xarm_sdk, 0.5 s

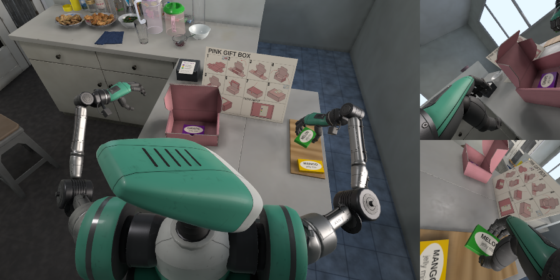R 600 -428 880, 1 -1 -100, 61 80 0, 53, tips 16 12 124, 21 79 125, 4 80 125, -13 80 122, -27 75 109. L 683 296 962, 40 -36 -84, -62 57 -54, 65, tips 15 -7 124, 21 -87 125, 4 -87 125, -13 -88 122, -27 -88 110. Base. Camera -115 -34 1672, 64 1 -76, 5 -100 2
right.set_servo_cartesian([600.1, -428.3, 880.2, -180.0, 0.7, 142.7])
right.set_gripper_position(467)
right.move_thumb(15.6, 11.6, 124.3)
right.move_index(21.4, 79.1, 125.3)
right.move_middle(3.9, 79.5, 125.1)
right.move_ring(-12.6, 79.6, 121.6)
right.move_little(-27.2, 75.0, 109.3)
left.set_servo_cartesian([682.8, 295.9, 962.0, -147.3, 0.3, -132.8])
left.set_gripper_position(573)
left.move_thumb(15.1, -7.1, 124.3)
left.move_index(21.2, -87.0, 125.2)
left.move_middle(4.1, -86.7, 125.0)
left.move_ring(-12.8, -88.0, 122.0)
left.move_little(-26.7, -87.8, 109.6)
base.move(0.0, 0.0, 0.0)

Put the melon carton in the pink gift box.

right.set_servo_cartesian([599.4, -315.2, 900.8, -180.4, 0.3, 128.6])
right.set_gripper_position(334)
right.move_thumb(15.8, 33.8, 120.6)
right.move_index(21.1, 65.8, 123.4)
right.move_middle(4.0, 72.2, 123.4)
right.move_ring(-12.6, 77.6, 121.3)
right.move_little(-27.3, 74.9, 109.3)
left.set_servo_cartesian([682.9, 296.1, 961.7, -147.4, 0.3, -132.7])
left.set_gripper_position(574)
left.move_thumb(15.1, -6.9, 124.3)
left.move_index(21.2, -87.0, 125.1)
left.move_middle(4.1, -86.5, 125.0)
left.move_ring(-12.9, -87.8, 122.0)
left.move_little(-27.2, -89.5, 109.0)
base.move(0.0, 0.1, 0.0)
